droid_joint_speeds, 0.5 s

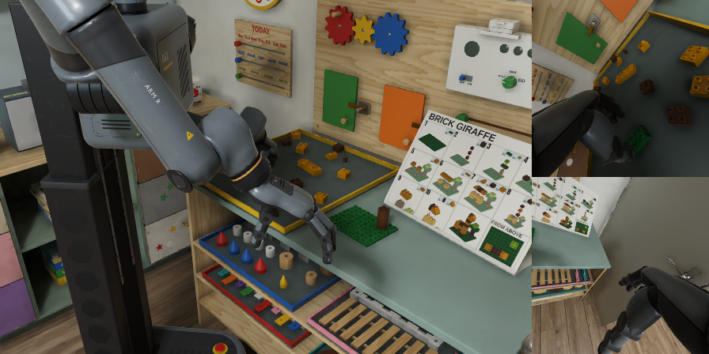R joints 1 147 -42 144 -17 -12 145, 395 -315 986, 0 0 -100, 100 0 0, 96, tips 17 -13 122, 29 106 123, 6 107 125, -18 107 121. L joints -35 29 -24 129 -25 -98 82, 256 353 782, -27 11 -96, -45 -89 2, 51, tips 17 -13 123, 27 -80 124, 6 -80 124, -13 -40 66. Torso joints 680. Base. Camera 438 -987 1464, -11 88 -47, 99 12 -1

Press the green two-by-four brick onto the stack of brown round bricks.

[0.00, 0.00, 0.00, 0.00, 0.00, 0.00, 0.00, 0.00, 0.000, 0.000, 0.000, 0.000, 0.000, 0.000, 0.000, 0.000, 0.000, 0.000, 0.000, 0.000, -0.03, -0.06, 0.00, -0.17, -0.08, 0.06, 0.17, 0.47, 0.000, 0.000, 0.000, 0.000, 0.000, 0.000, 0.000, 0.000, 0.000, 0.000, 0.000, 0.000, 0.000, 0.000, 0.000, 0.000]
